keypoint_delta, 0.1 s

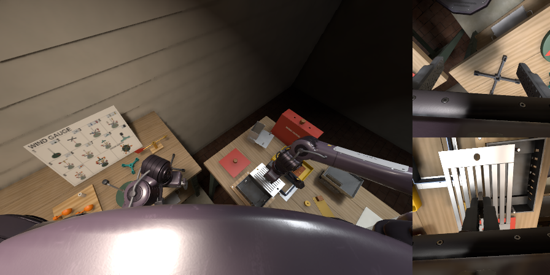R 308 700 212, 0 100 -1, -78 -1 -63, 6. L -147 609 148, 0 100 0, -100 0 2, 110. Base. Camera 843, 0 84 54, 100 0 0

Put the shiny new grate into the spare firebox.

R488501491496500497504500504 L500500500500500500500500500 B500500500
